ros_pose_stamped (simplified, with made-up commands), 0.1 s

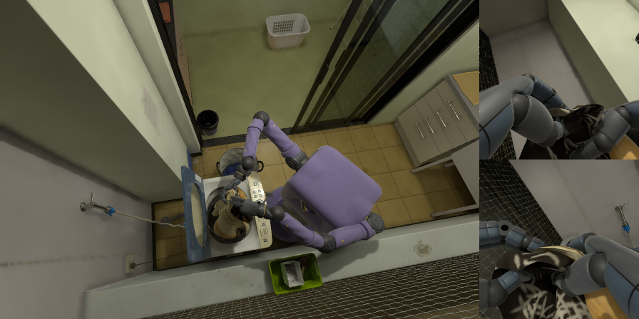R 511 -317 1377, 58 77 -27, 80 -59 2, 5, tips 18 43 102, 26 63 106, 7 64 106. L 505 -311 1432, 36 -79 -50, -45 32 -83, 2, tips 13 -26 105, 26 -44 108, 7 -44 108. Camera 629 -160 2440, -26 -25 -93, -72 70 1
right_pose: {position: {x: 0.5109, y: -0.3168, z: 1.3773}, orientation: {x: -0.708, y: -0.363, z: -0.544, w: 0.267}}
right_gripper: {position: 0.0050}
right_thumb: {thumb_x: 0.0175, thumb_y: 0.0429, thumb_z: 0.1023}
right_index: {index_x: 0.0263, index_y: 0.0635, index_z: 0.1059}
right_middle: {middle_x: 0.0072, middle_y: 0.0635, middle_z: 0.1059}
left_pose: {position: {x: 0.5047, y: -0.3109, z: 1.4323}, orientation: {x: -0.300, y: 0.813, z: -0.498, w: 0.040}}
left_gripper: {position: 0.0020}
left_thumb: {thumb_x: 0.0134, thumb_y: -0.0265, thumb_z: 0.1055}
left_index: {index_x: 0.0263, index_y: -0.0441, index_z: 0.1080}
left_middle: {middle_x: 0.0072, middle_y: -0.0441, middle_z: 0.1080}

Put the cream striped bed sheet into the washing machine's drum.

right_pose: {position: {x: 0.5112, y: -0.3177, z: 1.3790}, orientation: {x: -0.708, y: -0.361, z: -0.544, w: 0.268}}
right_gripper: {position: 0.0000}
right_thumb: {thumb_x: 0.0211, thumb_y: 0.0649, thumb_z: 0.0891}
right_index: {index_x: 0.0263, index_y: 0.0438, index_z: 0.0984}
right_middle: {middle_x: 0.0072, middle_y: 0.0535, middle_z: 0.1029}
left_pose: {position: {x: 0.5030, y: -0.3103, z: 1.4327}, orientation: {x: -0.298, y: 0.813, z: -0.498, w: 0.038}}
left_gripper: {position: 0.0268}
left_thumb: {thumb_x: 0.0170, thumb_y: -0.0152, thumb_z: 0.1054}
left_index: {index_x: 0.0263, index_y: -0.0635, index_z: 0.1065}
left_middle: {middle_x: 0.0072, middle_y: -0.0636, middle_z: 0.1070}
